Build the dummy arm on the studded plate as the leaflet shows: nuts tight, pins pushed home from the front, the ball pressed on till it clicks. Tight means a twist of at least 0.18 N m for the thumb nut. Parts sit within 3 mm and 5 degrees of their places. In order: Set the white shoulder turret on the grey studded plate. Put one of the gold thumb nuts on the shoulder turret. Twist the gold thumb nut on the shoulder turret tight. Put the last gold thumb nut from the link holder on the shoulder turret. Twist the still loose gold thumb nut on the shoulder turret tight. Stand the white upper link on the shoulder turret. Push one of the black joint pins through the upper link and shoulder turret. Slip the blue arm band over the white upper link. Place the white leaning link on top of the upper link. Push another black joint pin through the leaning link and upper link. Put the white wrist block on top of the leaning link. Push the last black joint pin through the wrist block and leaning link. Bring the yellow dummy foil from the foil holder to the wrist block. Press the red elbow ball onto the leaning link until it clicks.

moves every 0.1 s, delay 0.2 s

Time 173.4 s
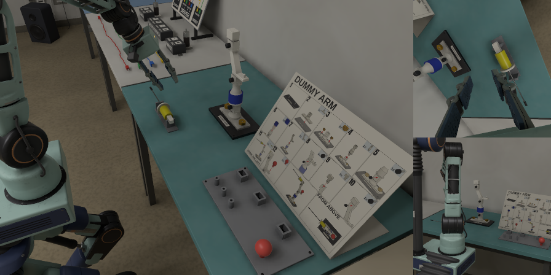C540 R465639488542589516412544484046e398534409

R486540498497490496500
R491530499499493497500
R494520499500496498500
R497510499500498500500
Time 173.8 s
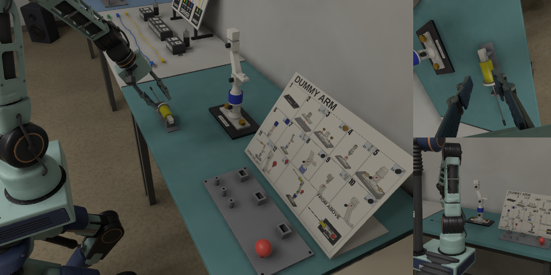C540 R459657487544588519419548467046e400536414

hold
hold
hold
hold
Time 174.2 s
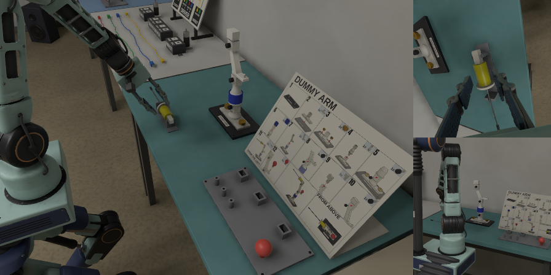C540 R458660487544587520420548465046e401536417

hold
hold
R501499500
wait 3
R503507501
R506514503
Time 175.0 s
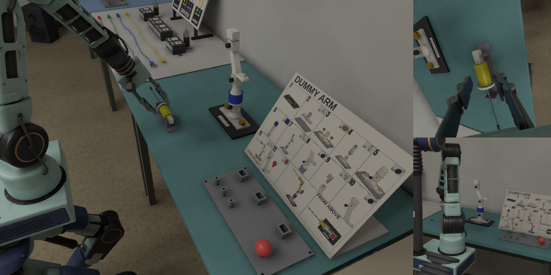C540 R458660487544588520420548465046e401536417

R509519505
R510520505500500499500
R508516503
R504510502
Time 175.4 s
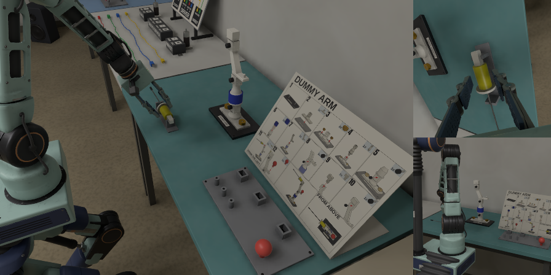C540 R461665488544588520420548465046e403538422

hold
hold
hold
R501500500500500500478
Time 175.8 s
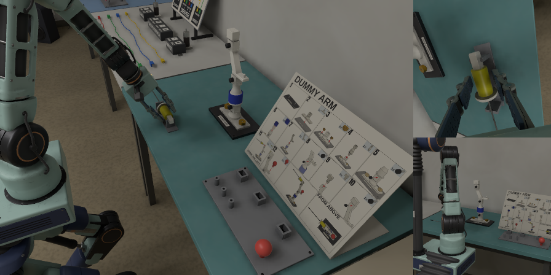C540 R463670489545587520420549465046e405540427

hold
hold
hold
hold
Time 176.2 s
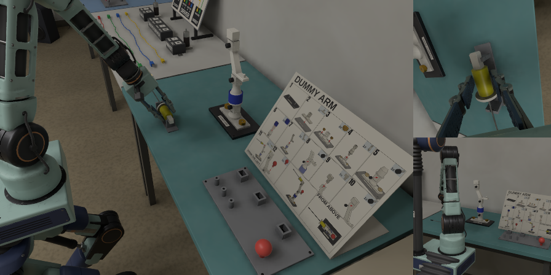C540 R463670489545587520420549465033e405540427

hold
hold
R500500500500500500490
hold
hold
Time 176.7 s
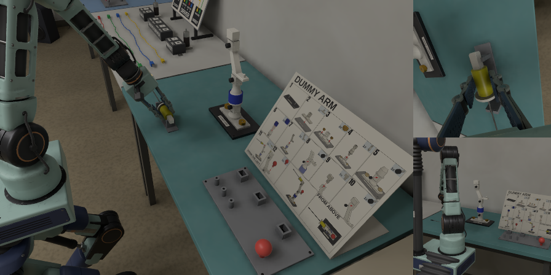C540 R463670489545587520420549465031e405540427

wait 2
R500496500
R500490500
R501479500
R502470501
